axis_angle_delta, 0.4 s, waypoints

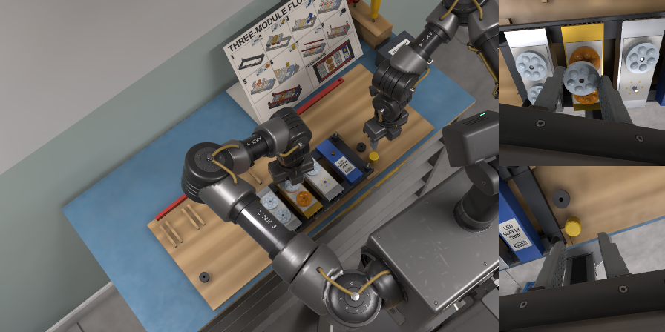R 402 -155 113, 0 0 -100, -5 -100 0, 41. L 453 117 106, 0 1 -100, -24 -97 -1, 43. Base. Camera -57 468 1499, 40 -18 -90, -57 -82 -9

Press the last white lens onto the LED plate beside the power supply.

right position: 0.0 0.1 0.0; rotation: -0.63 0.20 0.75 0.2
left position: -3.4 -7.9 -1.3; rotation: -0.01 0.00 1.00 15.8; gripper: 3.3
base: 0.0 0.0 0.0
